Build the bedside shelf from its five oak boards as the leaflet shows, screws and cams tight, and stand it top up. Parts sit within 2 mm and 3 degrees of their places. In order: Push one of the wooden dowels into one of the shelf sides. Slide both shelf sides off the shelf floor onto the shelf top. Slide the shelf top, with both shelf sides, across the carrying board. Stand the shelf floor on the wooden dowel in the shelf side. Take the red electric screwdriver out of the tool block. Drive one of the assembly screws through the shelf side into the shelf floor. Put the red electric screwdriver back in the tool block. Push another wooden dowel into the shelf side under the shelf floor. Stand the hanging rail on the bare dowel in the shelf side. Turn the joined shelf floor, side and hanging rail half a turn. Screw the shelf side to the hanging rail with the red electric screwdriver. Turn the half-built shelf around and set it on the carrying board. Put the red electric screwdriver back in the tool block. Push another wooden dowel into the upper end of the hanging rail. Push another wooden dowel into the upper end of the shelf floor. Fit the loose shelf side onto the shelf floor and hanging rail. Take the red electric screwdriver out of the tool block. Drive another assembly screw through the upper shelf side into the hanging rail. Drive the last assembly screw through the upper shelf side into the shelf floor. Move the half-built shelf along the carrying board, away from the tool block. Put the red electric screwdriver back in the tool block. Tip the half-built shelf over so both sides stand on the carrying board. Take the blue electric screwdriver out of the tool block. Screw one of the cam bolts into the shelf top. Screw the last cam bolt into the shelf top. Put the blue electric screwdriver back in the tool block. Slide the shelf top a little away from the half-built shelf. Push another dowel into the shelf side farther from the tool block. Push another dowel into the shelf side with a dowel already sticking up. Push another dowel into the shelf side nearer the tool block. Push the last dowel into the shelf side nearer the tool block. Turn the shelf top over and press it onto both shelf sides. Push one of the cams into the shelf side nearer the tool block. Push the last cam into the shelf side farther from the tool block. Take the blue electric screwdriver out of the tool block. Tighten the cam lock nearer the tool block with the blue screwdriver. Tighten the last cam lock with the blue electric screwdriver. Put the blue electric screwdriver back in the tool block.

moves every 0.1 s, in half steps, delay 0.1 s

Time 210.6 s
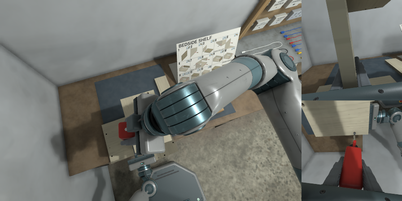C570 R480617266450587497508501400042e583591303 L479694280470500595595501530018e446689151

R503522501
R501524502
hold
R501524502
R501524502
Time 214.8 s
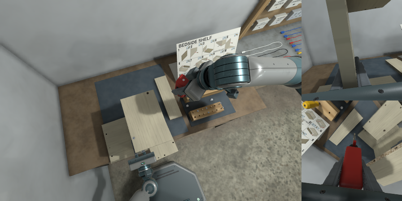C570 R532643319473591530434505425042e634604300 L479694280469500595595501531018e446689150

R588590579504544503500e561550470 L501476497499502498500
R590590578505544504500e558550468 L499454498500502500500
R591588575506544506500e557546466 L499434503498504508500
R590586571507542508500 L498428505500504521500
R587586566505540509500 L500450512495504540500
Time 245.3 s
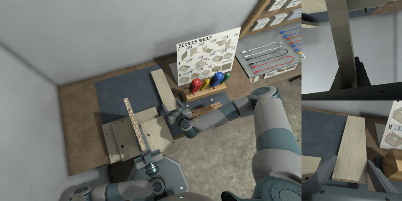C570 R532724330476563574595501531084e619640301 L484690282464498593407500464018e425693202

R450394501486496528500
R424404504474494544500
R406410505463496553500e520438516
R398412502454498556500e514436520
R395412502448502555500e502438524
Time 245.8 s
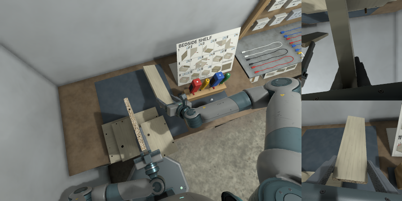C570 R517704331454568557589536529084e625626304 L484690282464498593407500464018e425693202

R401412503445506549500
R407414502442512544500
R414418502438520537500
R421420503437526531500
R426424503438532524500
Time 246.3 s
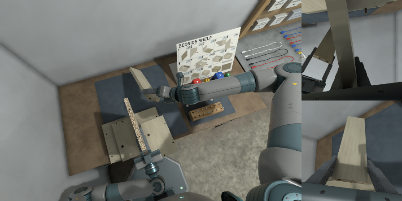C570 R497687332437572528574567494084e620612312 L484690282464498593407500464018e425693202

R432428502439536518500
R436432501442542512500
R440434499444546506500
R442434498449552503500
R440434495452554500500e433472531
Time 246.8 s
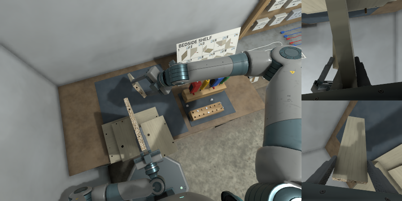C570 R484673332439578513559556441084e608603319 L484690282464498593407500464018e425693202

R439434493455558498500e425470531
R439434489457560497500e415466529
R437432485460564495500
R435434479465566495500
R433432476471568493500
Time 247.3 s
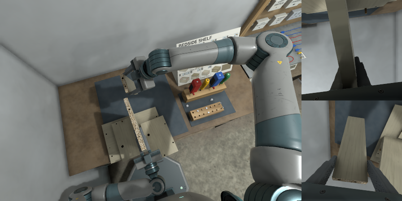C570 R470659330449585512523527407084e589596325 L484690282464498593407501464018e425693202

R432434469474570494500
R432434465479572496500e382456511
R434440457484574500500e381452505 Le497500504
R440446451489576501500
R448454444495578503500
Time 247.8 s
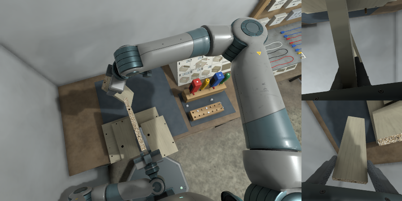C570 R456647322462590522470511405084e564586327 L484690282464498593407500464018e425693202

R457462437499578507500
R466472432504576511500
R479486427508574518500
R492496424512574521500e394500475
R505510419514570524500e396506471
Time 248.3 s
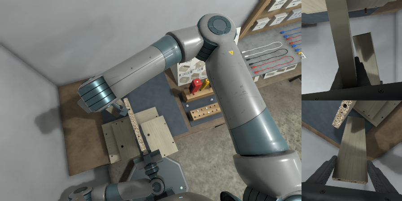C570 R449642308473585544422507437084e539582323 L484690282464498593407501464018e425693202

R511520422514564524500e397484464
R513540442511546519500e419472466
R509554467506528510500e448478477
R508562486e473506488
R506556494
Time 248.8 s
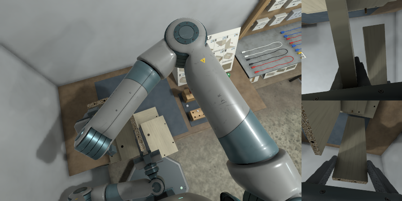C570 R450651297479579558406500466084e522579317 L483690282464498593407501464018e425693202

R505536497
R503516498
hold
hold
R503496496
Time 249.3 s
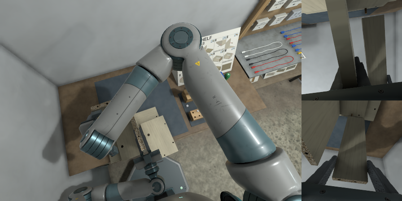C570 R451656298479579558406500466084e522582317 L484690282464498593407500464018e425693202

R503498496
R504506495499498498500
R503514494497496499500
R504512495
R503506496
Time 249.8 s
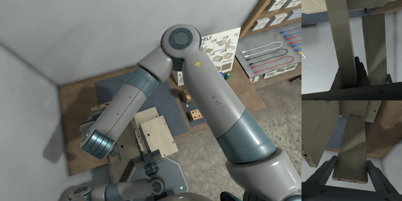C570 R451659297478580556407500464084e522584317 L484690282464498593407500464018e425693202

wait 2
R503496496500500500500
hold
R503500498
R503504498
R502508499
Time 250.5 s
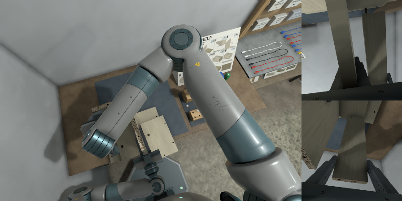C570 R451659297478580556407500464084e523584318 L484690282464498593407500464018e425693202

R501508497
hold
R503502496
R503506496498500501500
R502514499497500502500
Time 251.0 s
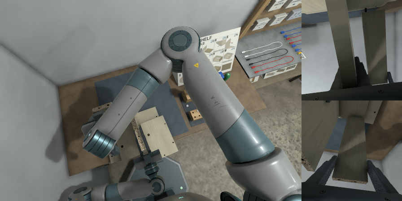C570 R451661297479580556407500464084e522586318 L484690282464498593407500464018e425693202

R502518499494500501500
R500522500
R499526498492500502500
R499530498490500503500
R499534498489500504500e522526511
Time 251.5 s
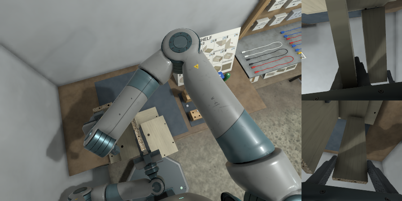C570 R451663298479580556406500465084e523588318 L484690282464499593407500464018e425692202

R499538498e525524511
R499536498488500507500e524524510
hold
hold
R499528498489500504500
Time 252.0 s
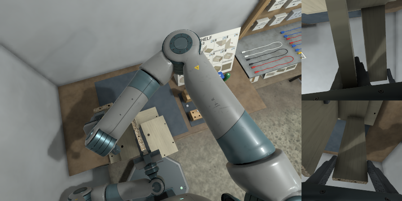C570 R451664298478581555407499464084e523588318 L484690282464499593407500464018e425693202

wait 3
R501520497492500502500
R501512497495500503500
R502504499498500501500
R503496498500500500500
hold
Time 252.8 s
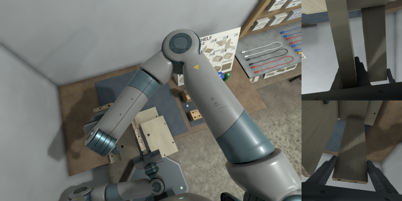C570 R451664298478581555407499464084e523588318 L484690282464499593407500464018e425693202

R503496498500500500524
hold
hold
hold
hold
hold
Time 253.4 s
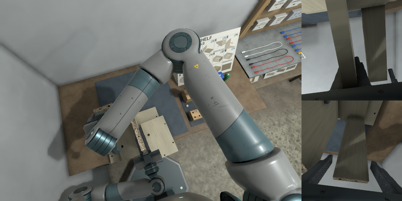C570 R451664298478581555407499464108e523588318 L483690282464498593407501464018e425693202

R501482497
R501462497
R501436497
R503422496e508444498
R503412496
R503412498
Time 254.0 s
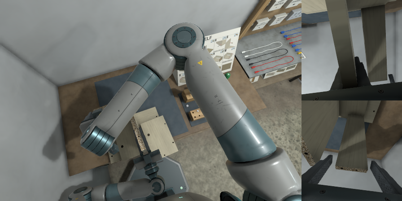C570 R451653298478581555407499464108e524579318 L484690282464498593407500464018e425693202

R502422499
R502436499
R501460497
hold
hold
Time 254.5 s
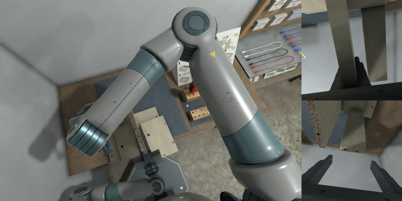C570 R451640298478581555407499464108e526571317 L484690282464498593407500464018e425693202

hold
R503498498
L499494498
L496494497 B500498500
L494496497 B500497500
L492496498 B499496500
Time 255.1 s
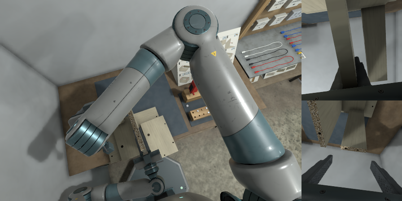C570 R451639298478581555407499464108e527571317 L483690282464499593407501464018e425693202

L489496497 B499495500
L486494496 B499493500
L484494495 B499492500
L481494495 B499491500
L478496494 B499490500
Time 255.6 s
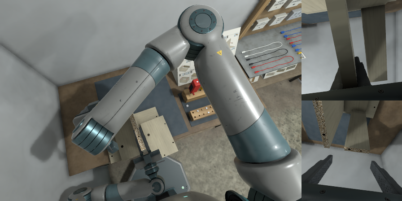C570 R455639299478581555407499464108e530571318 L483690282464499593407500464018e425692201

L476496495 B499489500
L474496494 B498488500
L471494493e467486498 B498487500
L471494493e465486499 B498487500
L468494493e466486496 B498486500
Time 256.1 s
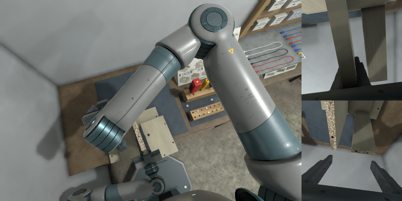C570 R462639300478581555407499464108e537571319 L484690282464499593407500464018e425690201

L467494494e465486495 B498485500
L466494492e461484492 B498484500
L464494493e461484492 B498484499
L463494491e462482489 B498484499
L463494491e460482490 B498484500
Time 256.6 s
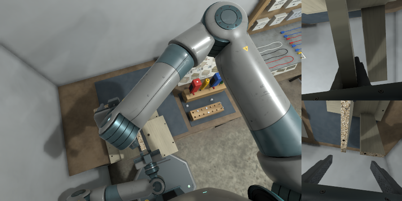C570 R470639301478581555406499465108e545571321 L484690282464499593407500464018e426687200

L461494492e459480489 B497483500
L461496492e460480490 B497483500
L461494492e460478490 B498483500
L461494492 B498483500
L461494492 B498483500
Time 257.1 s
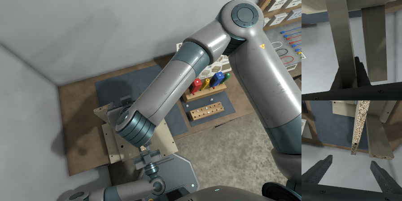C570 R479639303478581555407499465108e555571322 L484690282464499593407500464018e426682199

L461496492 B498483500
L461496492 B498484500
L461494492 B497484500
L464494493 B497485500
L464494493 B498485500
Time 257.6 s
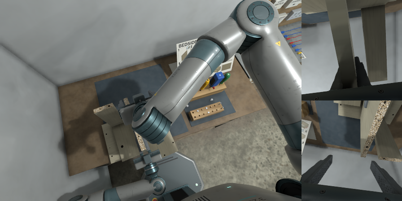C570 R488639304478581555406499465108e563571324 L483690282465498593406500465018e427677196

L467496494e470478496 B498486499
L468496493e471478498 B498486499
L471496493 B498487500
L472494495 B499488501
L474494494 B499489500
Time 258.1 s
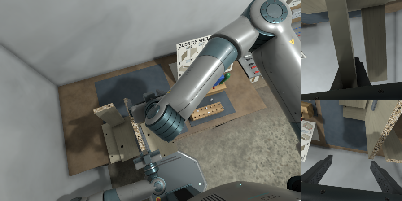C570 R495639306478581555406499465108e571571325 L484690282465498593407500465018e428673196

L475494496 B499490500
L479496496 B498492500
L482496496 B499493500
L484494495 B499493500
L486494496 B499494500
